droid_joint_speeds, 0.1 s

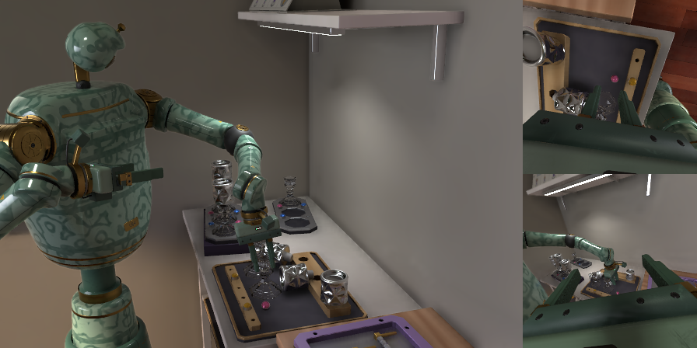R joints 9 55 16 124 -76 67 -66, 393 -240 459, 39 92 -9, 92 -38 12, 110. L joints 75 16 -91 77 92 -89 -143, 524 53 133, 18 -3 -98, -79 -60 -13, 32. Torso joints 448. Base. Camera 1095 -1107 784, -42 86 -30, 90 43 -3

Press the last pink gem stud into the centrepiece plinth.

[0.00, 0.00, 0.01, -0.01, 0.00, 0.01, -0.01, 0.00, -0.27, -0.26, -0.05, -0.46, -0.34, 0.32, -0.34, 0.71, 0.000, 0.000, 0.000, 0.00]
